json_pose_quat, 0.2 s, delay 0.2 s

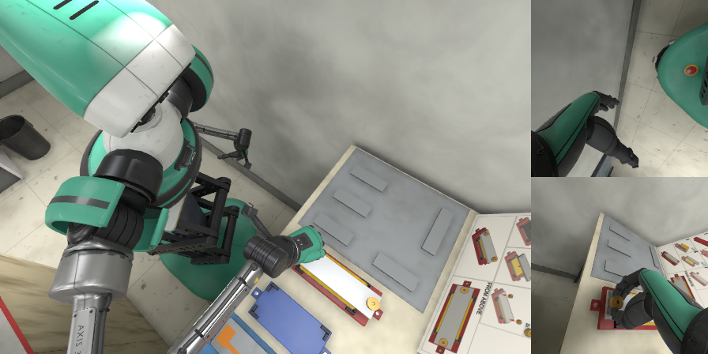R 426 -157 917, -1 0 -100, 79 61 0, 20, tips 14 29 124, 24 63 125, 6 64 125, -10 42 57, -22 41 52. L 96 308 605, -80 -2 -60, -51 -51 69, 96, tips 15 12 123, 21 -106 124, 4 -106 125, -13 -107 122, -28 -104 102. Base. Camera 385 -340 1574, -10 50 -86, 99 13 -4
{"right": {"position": [0.426, -0.157, 0.917], "rotation": [0.003, -0.440, -0.898, 0.000], "gripper": 0.020, "thumb": [0.014, 0.029, 0.124], "index": [0.024, 0.063, 0.125], "middle": [0.006, 0.064, 0.125], "ring": [-0.010, 0.042, 0.057], "little": [-0.022, 0.041, 0.052]}, "left": {"position": [0.096, 0.308, 0.605], "rotation": [0.228, 0.778, -0.441, -0.384], "gripper": 0.096, "thumb": [0.015, 0.012, 0.123], "index": [0.021, -0.106, 0.124], "middle": [0.004, -0.106, 0.125], "ring": [-0.013, -0.107, 0.122], "little": [-0.028, -0.104, 0.102]}, "base": [0.000, 0.000, 0.000]}

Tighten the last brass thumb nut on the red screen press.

{"right": {"position": [0.427, -0.156, 0.916], "rotation": [0.001, -0.762, -0.647, 0.001], "gripper": 0.005, "thumb": [0.017, 0.047, 0.119], "index": [0.023, 0.056, 0.123], "middle": [0.006, 0.055, 0.122], "ring": [-0.010, 0.043, 0.056], "little": [-0.022, 0.042, 0.051]}}
